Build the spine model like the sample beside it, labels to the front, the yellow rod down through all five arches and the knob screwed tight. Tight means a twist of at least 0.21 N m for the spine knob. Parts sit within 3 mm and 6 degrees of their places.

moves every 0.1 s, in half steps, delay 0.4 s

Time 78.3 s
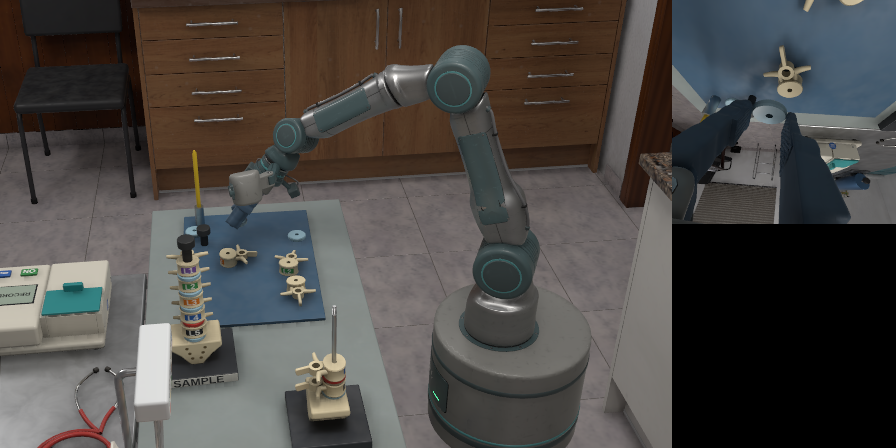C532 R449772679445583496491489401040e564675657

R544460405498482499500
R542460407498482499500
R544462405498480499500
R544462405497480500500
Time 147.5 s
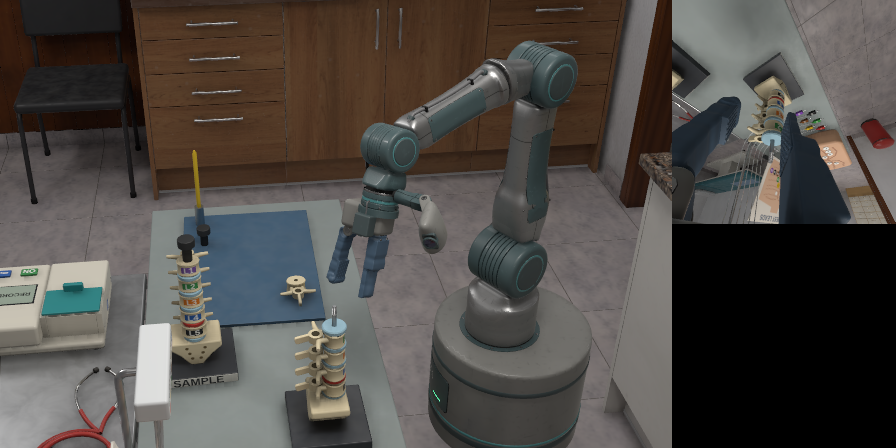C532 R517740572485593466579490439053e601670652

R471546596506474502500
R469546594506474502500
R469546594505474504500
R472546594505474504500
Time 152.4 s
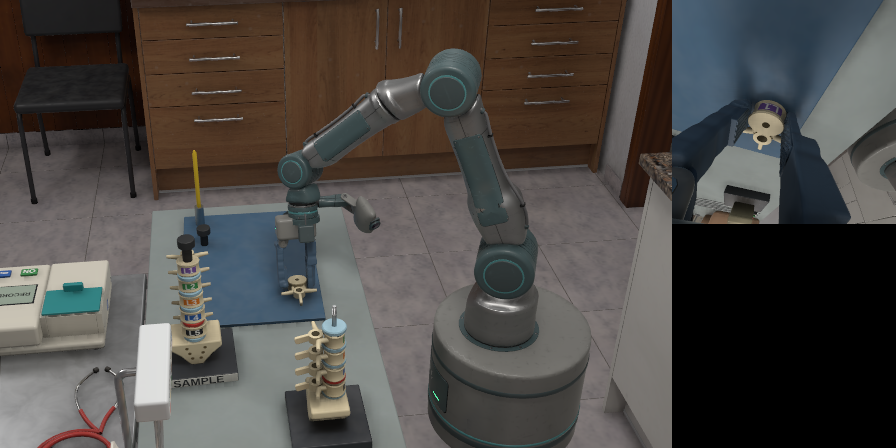C532 R490794654506595470599500517041e561675655

R512440417497534500500
R512442417497534500500
R512444417497536500500
R514444415497536500500
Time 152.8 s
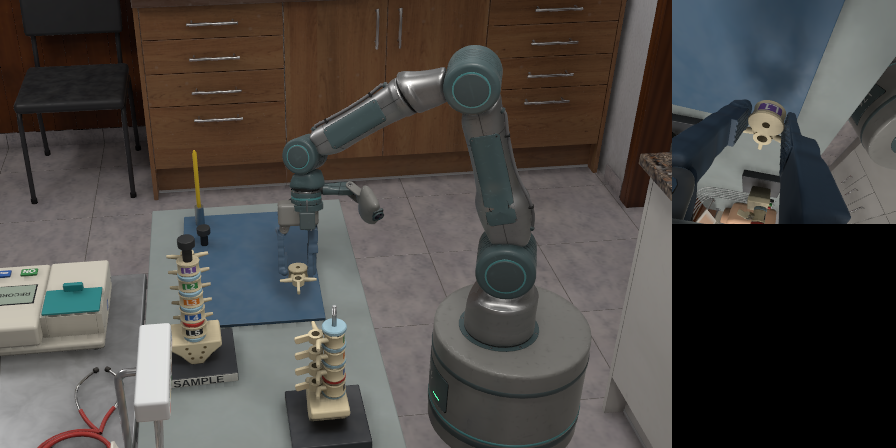C532 R492781645501595470600500504041e572672651

R512444417497536500500
R512442417497536500500
R512442417496536502500
R512442417496534502500
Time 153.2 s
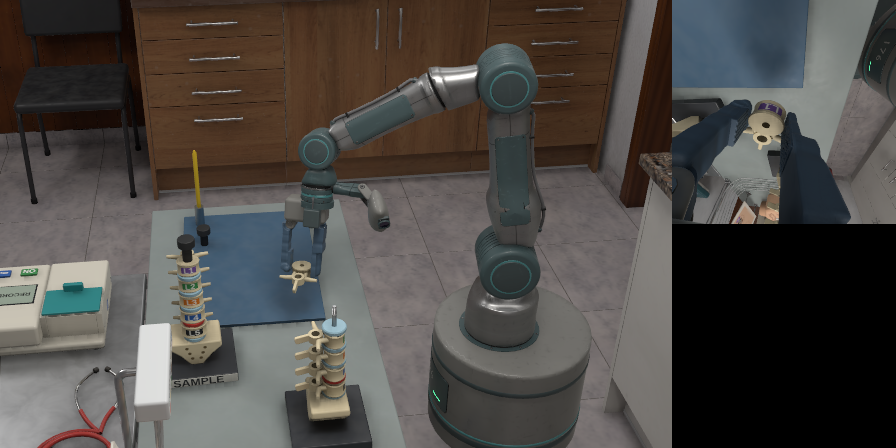C532 R494769627493596471597500477041e586670647

R512444417497534500500
R511444418497536500500
R514444418497536500500
R514442418497536500500
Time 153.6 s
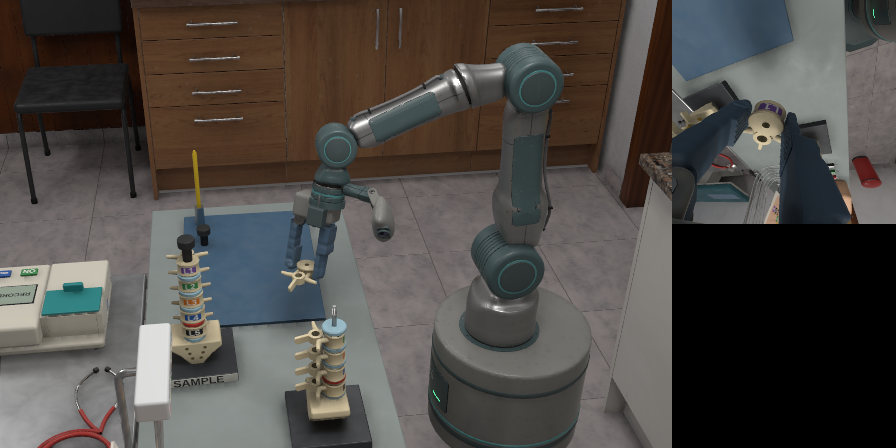C532 R496757609485595474587500451041e595669647

R513442420497536500500
R513444420497536500500
R513444420497534500500
R514444418497534500500
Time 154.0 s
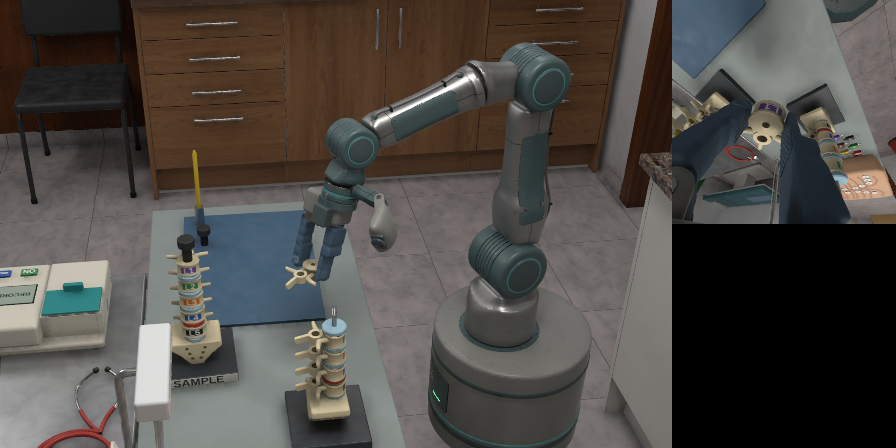C532 R499745591478595479571501429041e597669648

R514444421497536500500
R515446424497536500500
R513454430497532500500
R512466441497526500500
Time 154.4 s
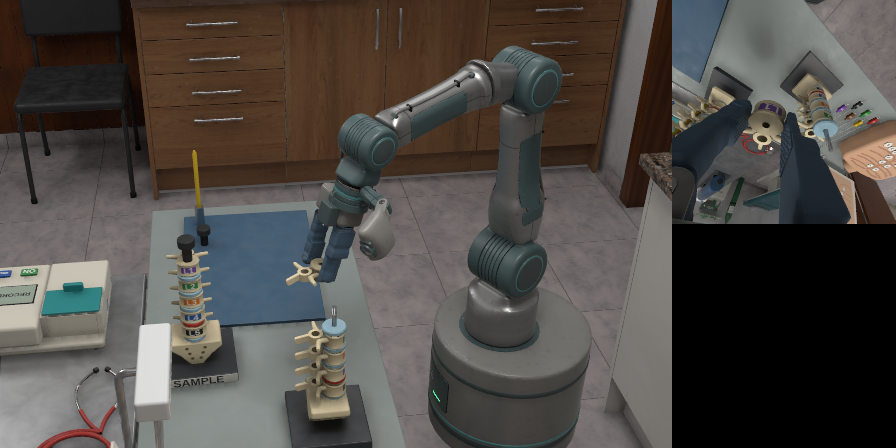C532 R501733573473595486549501413041e591669644

R509488462497518500500
R506506479498510499500
R502508494500504500500
hold
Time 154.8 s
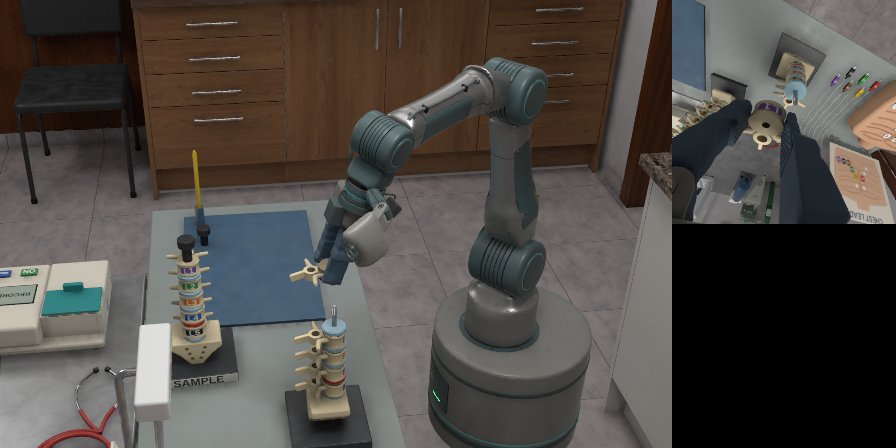C532 R504722556470595493524501403041e584671633

R503498502
hold
hold
hold
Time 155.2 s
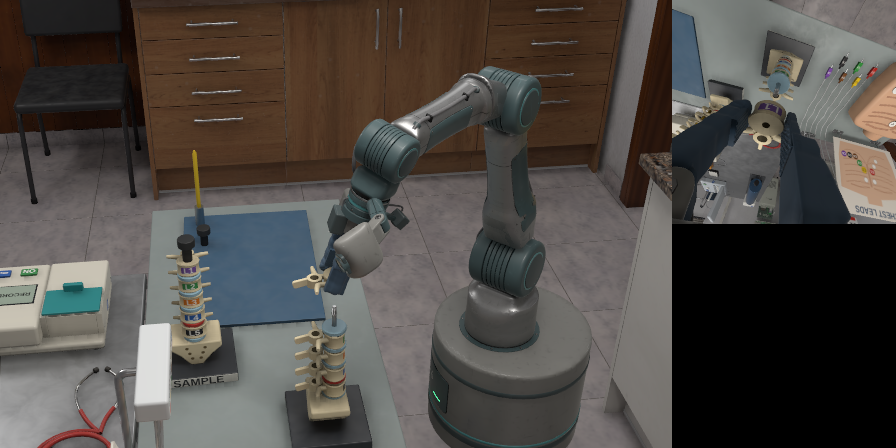C532 R505722549470595496514500401041e581672628

R501496506
hold
hold
R502498504
hold
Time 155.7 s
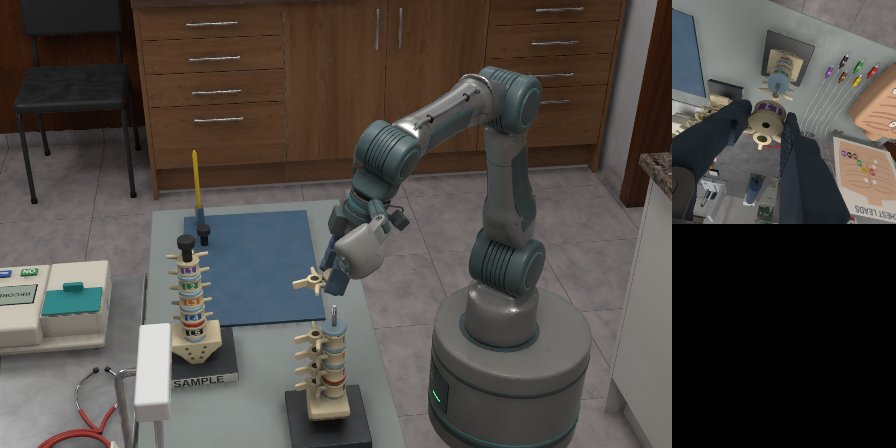C532 R505722549469595496515500401041e581672628

hold
R503510502
R504524501501500498500
R504530501
R503528502503500500500
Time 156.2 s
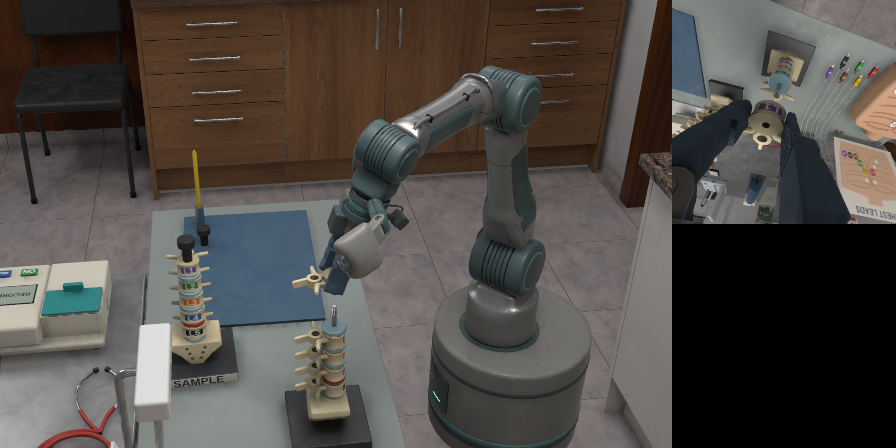C532 R505722550469595496515500401041e581672628

R503522502503500500500
R502516501
hold
R502500504
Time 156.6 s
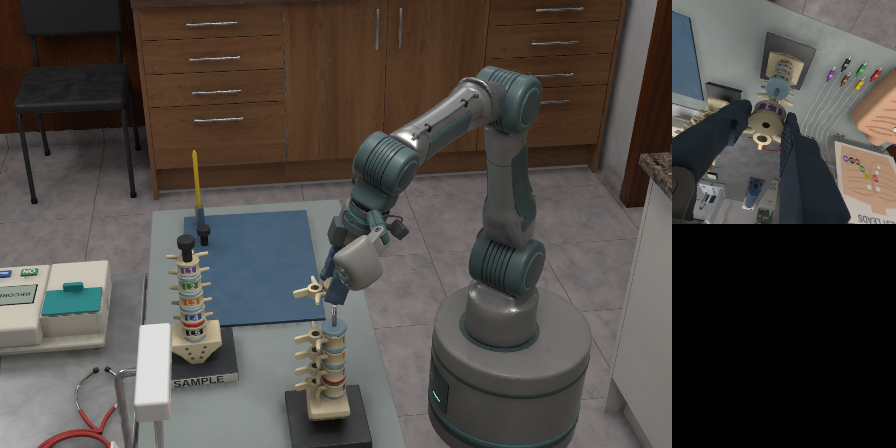C532 R505728550470595497515501401041e581672628

hold
hold
R502504501
R502510501
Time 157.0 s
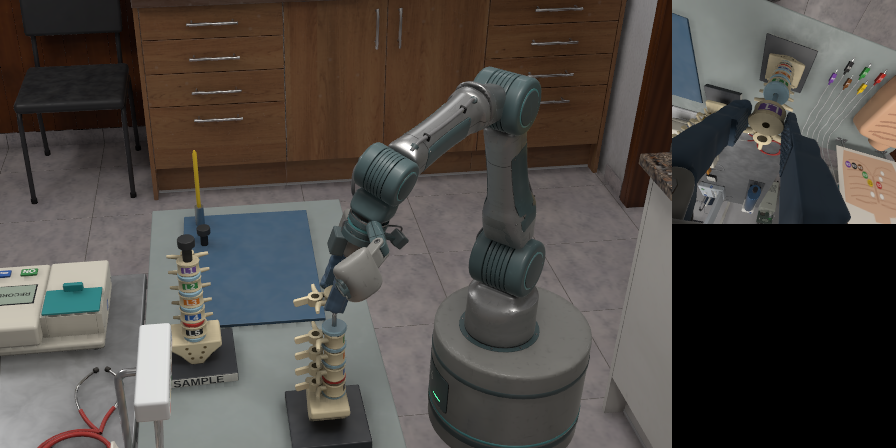C532 R505731549470596498515502401041e581672628

R502516501
R500518503
R502528504
R502534504
R503530502
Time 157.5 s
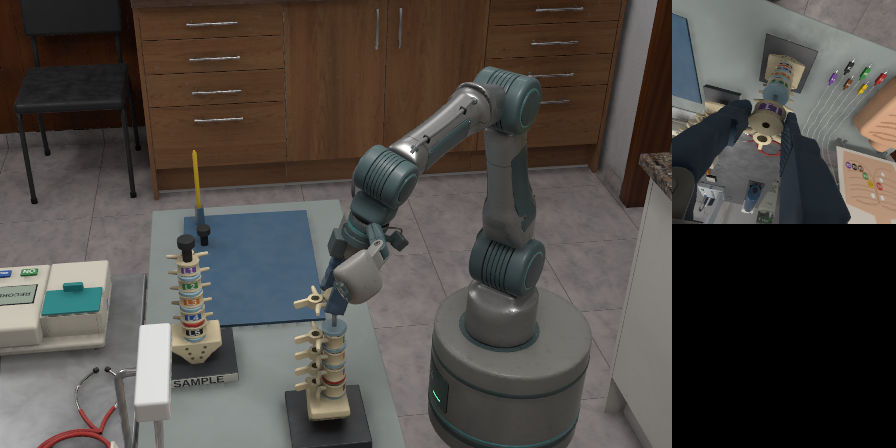C532 R505733549470596498515502401041e581672628

R503518502
R503508502
hold
hold
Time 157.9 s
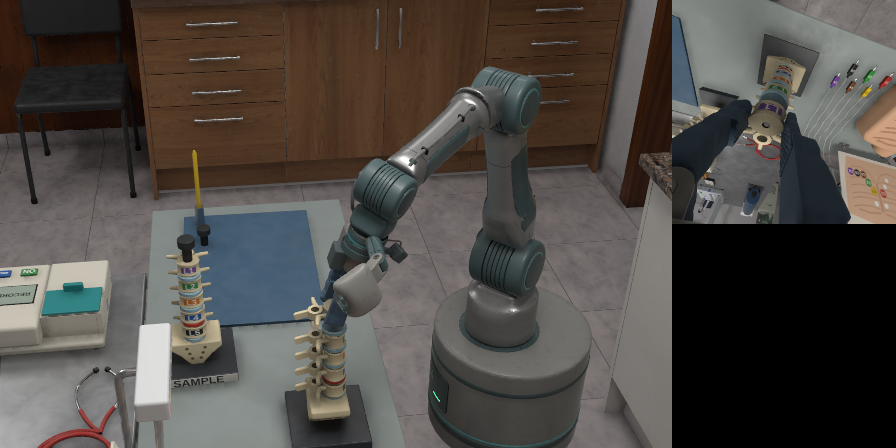C532 R505739550470596498514502401041e581672628

R502498501
R502498501500498500512
hold
hold
hold
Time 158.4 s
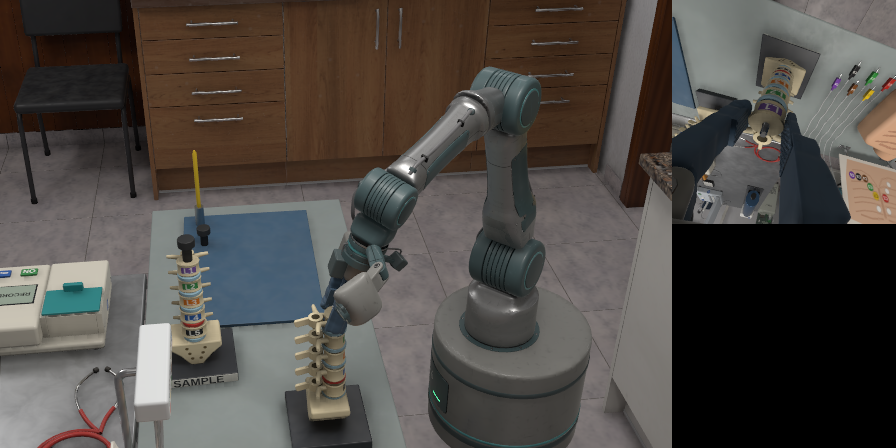C532 R505742550470595498514502401041e581672627

R502498501
R503498500
R502498497
R504496498
hold
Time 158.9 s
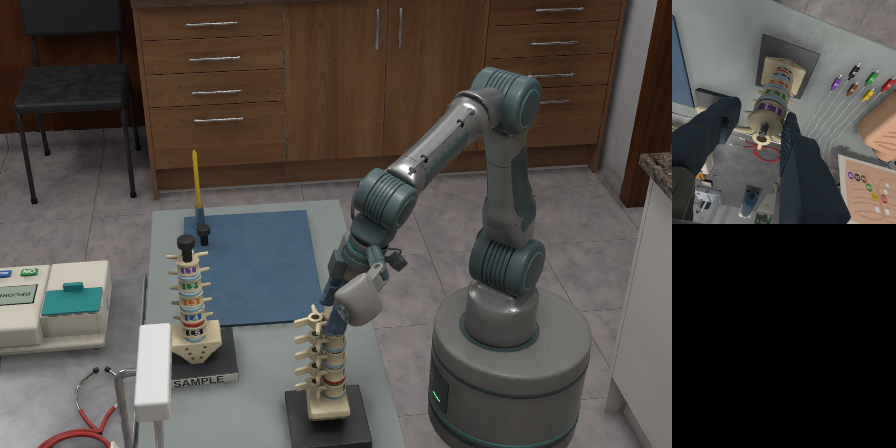C532 R505742549470595498515502401053e581672627

hold
hold
R503478502
R508456503
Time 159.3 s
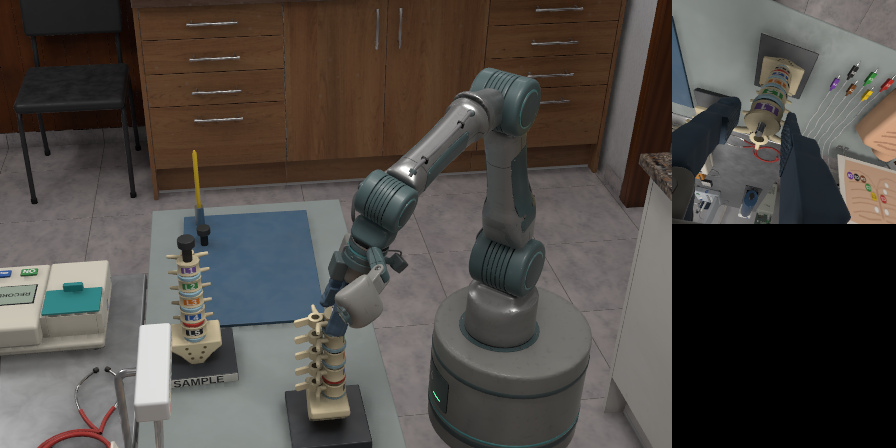C532 R505742548470596498515502401053e581672627

R515428506
R515414514500502500473
R494430545499506502500
R470460577499508502500
R454486598499508504500
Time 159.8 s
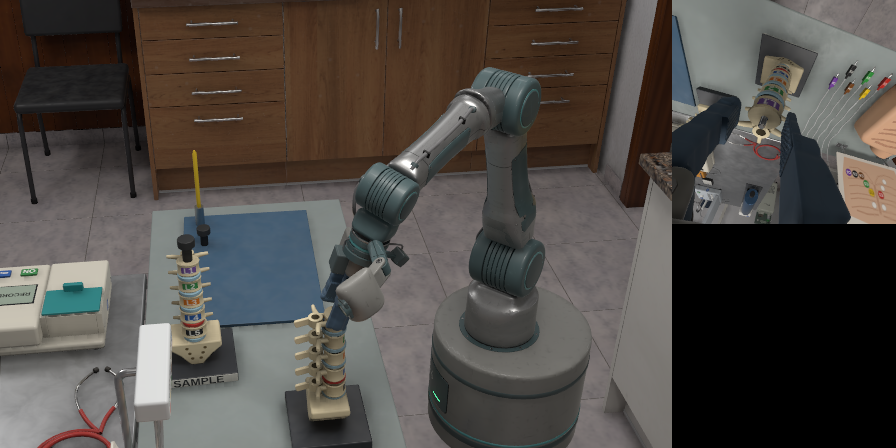C532 R506738549470595498515502401053e581672627

R450500603501510506500
R450504603502510504500
R449504602500510503500
R449506602501510506500
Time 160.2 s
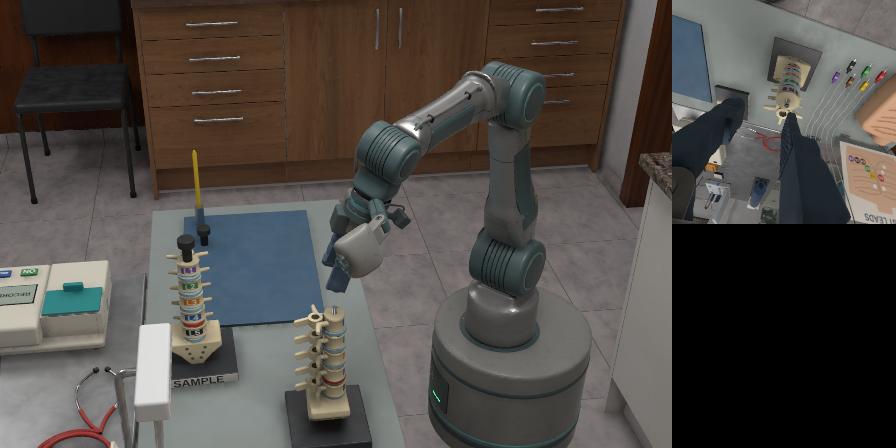C532 R504724557470595498512502401039e584671633

R450506603501510506500
R450506600501510506500
R449506602501510506500
R449506602502510504500
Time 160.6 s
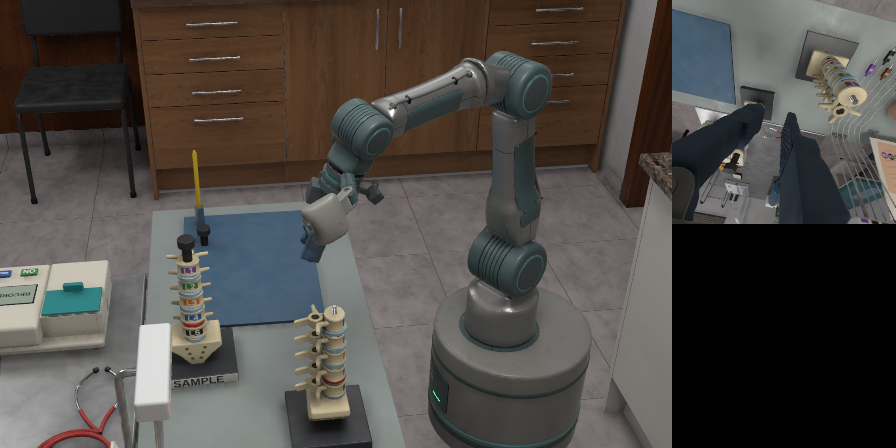C532 R493725579467595499505501400026e587670640

R449504602502510504500
R449506602501510506500
R449506602502510507500
R449504602504510505500
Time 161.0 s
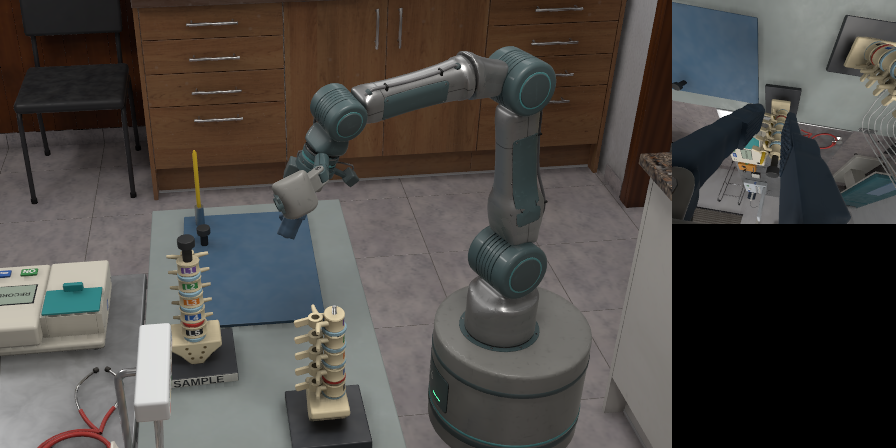C532 R482727601464593501498500400026e589670644

R448506599502510504500
R447506600502510504500
R449506602504510505500
R449506602502510507500
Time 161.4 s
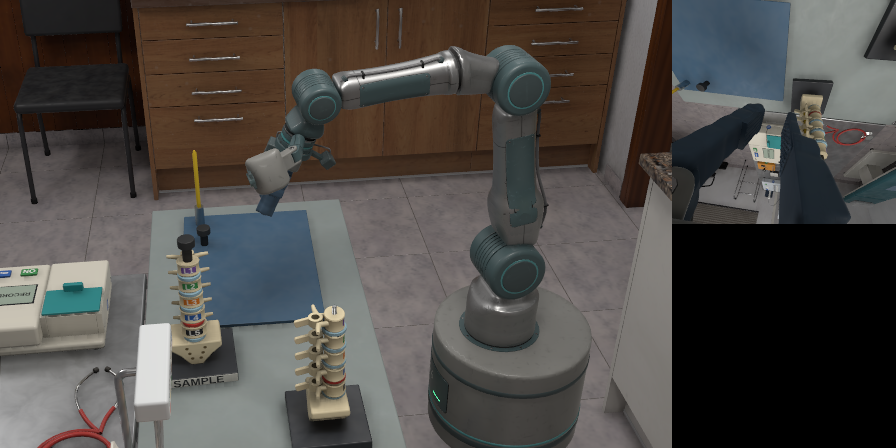C532 R470728623462592504491500400026e587670645

R450506600501510506500
R450504600502510504500
R447506600504510505500
R447506600504510505500
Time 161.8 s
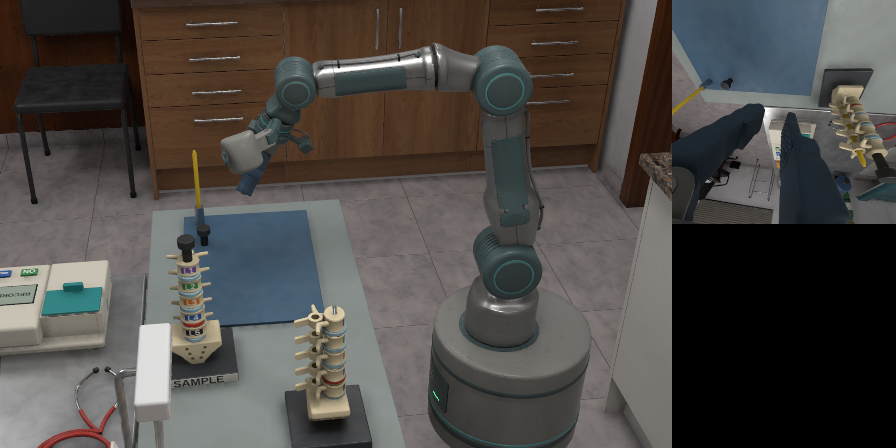C532 R459730645460591507484500401026e580670646

R450506600502510504500
R450506600502510504500
R448504599504510505500
R450504597504510505500
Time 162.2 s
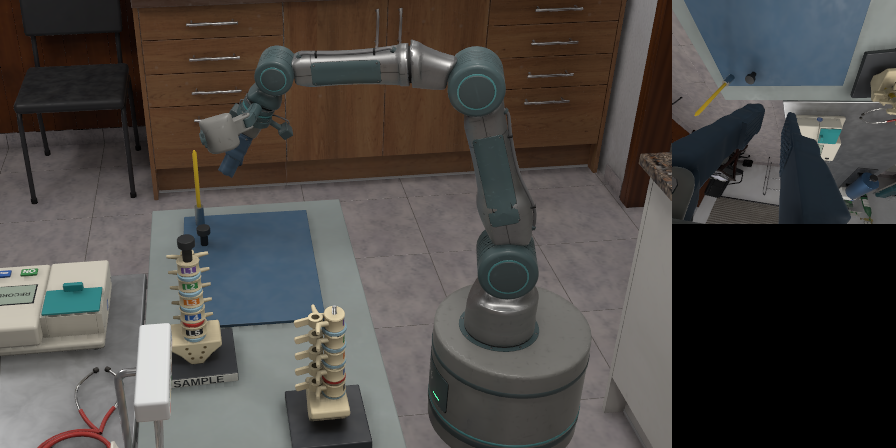C532 R448731667458590510477500403026e570673650

R450506597502510507500
R450508597501510506500
R452508594502510504500
R460516580504508505500
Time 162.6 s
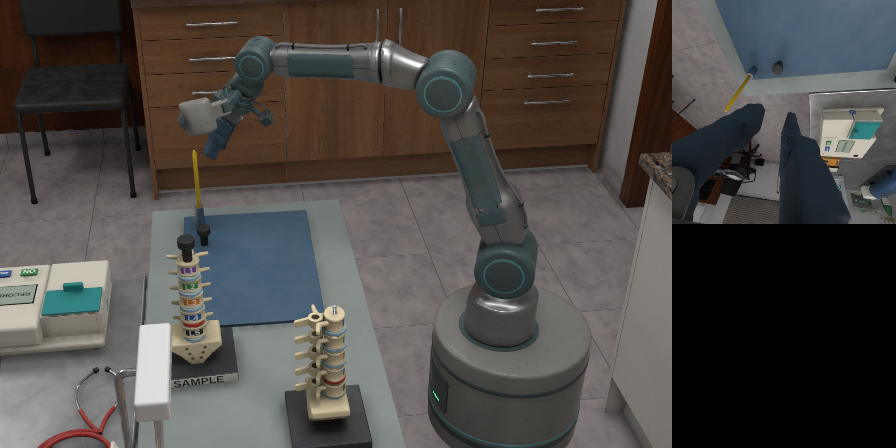C532 R436733689457589514470500405026e557677656

R469524562504506505500
R482528537
R491530518502502501500
R498518506502502501500
